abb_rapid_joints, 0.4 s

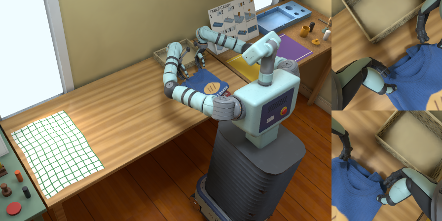R joints 82 27 -45 57 126 -133 98, 556 -72 95, -75 17 -63, 64 0 -77, 30, tips 13 18 104, 18 61 106, 3 60 105. L joints 79 32 -48 67 128 -127 104, 537 70 91, -74 -25 -63, -64 -3 77, 30, tips 13 -18 105, 18 -61 105, 4 -60 105. Torso joints 189. Base. Camera -607 1173 1491, 52 -44 -73, -60 -80 6
T_ROB_R: MoveAbsJ [82.0,26.9,-44.8,56.9,126.4,-133.0,98.0], vmax, fine, tool0;
T_ROB_R: g_MoveTo 30.0;
T_ROB_R: Set_thumb [12.6,18.0,104.4];
T_ROB_R: Set_index [17.6,60.8,105.6];
T_ROB_R: Set_middle [3.2,60.4,105.2];
T_ROB_L: MoveAbsJ [79.2,32.0,-47.7,67.3,128.1,-126.9,103.7], vmax, fine, tool0;
T_ROB_L: g_MoveTo 30.4;
T_ROB_L: Set_thumb [12.7,-17.6,104.9];
T_ROB_L: Set_index [17.6,-60.7,105.4];
T_ROB_L: Set_middle [3.7,-60.5,104.9];
Set_torso [189.4];
Set_base [0.0,0.0,0.0];

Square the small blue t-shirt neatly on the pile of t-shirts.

T_ROB_R: MoveAbsJ [84.5,25.2,-44.3,50.5,125.8,-133.7,94.7], vmax, fine, tool0;
T_ROB_R: Set_thumb [12.6,18.1,104.4];
T_ROB_R: Set_middle [3.2,60.5,105.2];
T_ROB_L: MoveAbsJ [81.3,30.2,-47.2,60.7,127.4,-127.6,100.2], vmax, fine, tool0;
T_ROB_L: Set_thumb [12.6,-17.8,104.9];
T_ROB_L: Set_index [17.5,-60.8,105.5];
T_ROB_L: Set_middle [3.9,-60.8,104.8];
Set_base [0.1,0.0,0.0];
